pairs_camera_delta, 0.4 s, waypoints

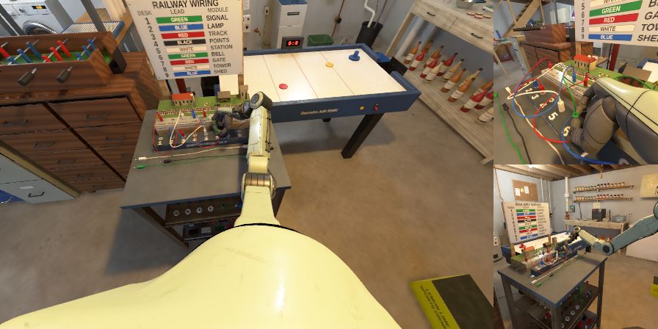R -142 -153 870, -50 73 46, -57 -68 46, 0, tips 22 42 129, 24 67 132, 8 54 76, -13 52 68. Base. Camera 669, 0 -58 -81

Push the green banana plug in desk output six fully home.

position x=+0 y=+4 z=+5 rotation rx=-0.4 ry=+0.2 rz=+0.0 grip=+8 thumb thumb_x=+0 thumb_y=-6 thumb_z=+0 index index_x=-1 index_y=+10 index_z=-2 middle middle_x=+0 middle_y=-1 middle_z=+10 ring ring_x=+0 ring_y=-3 ring_z=+9 | base forward=+0 left=+0 turn_left=+0.0
